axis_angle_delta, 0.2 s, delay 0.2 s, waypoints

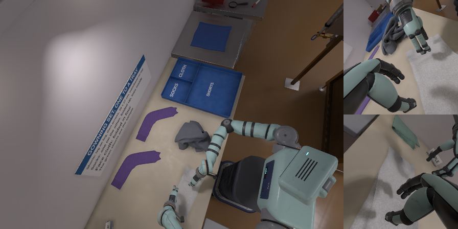R 427 133 42, 0 0 -100, 43 90 0, 40, tips 13 13 105, 18 66 105, 3 66 105. L 516 257 97, 0 0 -100, -20 98 0, 43, tips 12 -12 104, 18 -67 105, 3 -67 105. Base. Camera 462 163 1213, 22 -33 -92, -92 -37 -10

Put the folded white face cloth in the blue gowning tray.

right position: -1.1 5.0 0.8; rotation: 0.01 0.01 1.00 13.3; gripper: 4.3; thumb: 0.0 -0.1 0.0; index: 0.0 0.0 0.0; middle: 0.0 0.1 0.0
left position: -0.6 -4.1 -2.2; rotation: 0.00 0.01 -1.00 11.0; thumb: 0.0 0.0 0.0; index: 0.0 0.1 0.0; middle: 0.1 0.0 0.0
base: 0.0 0.0 0.0
